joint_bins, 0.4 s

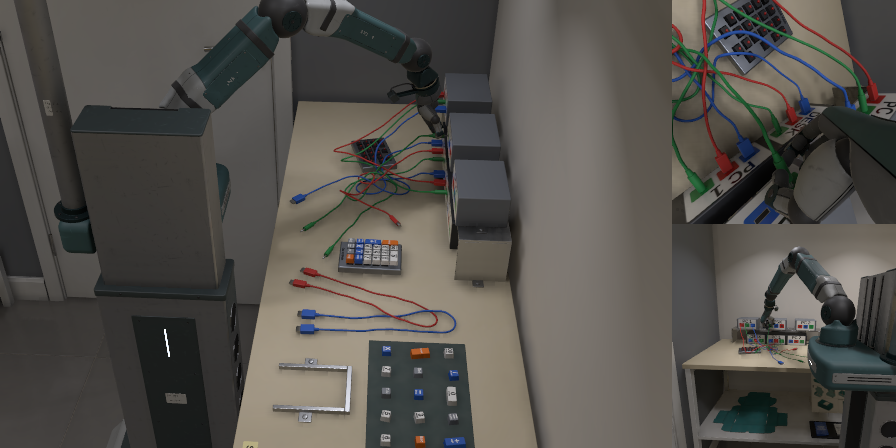R joints 60 44 78 35 -77, 359 -581 132, -42 -45 -79, 87 4 -49, 0, tips 18 36 106, 19 56 108, 7 45 63. Torso joints 665. Base. Camera -1397 -424 1184, 80 4 -60, 6 -100 0

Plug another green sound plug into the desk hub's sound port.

129 131 122 132 127 0 128 129 128 128 127 128 128 128 128 128 128 128 128
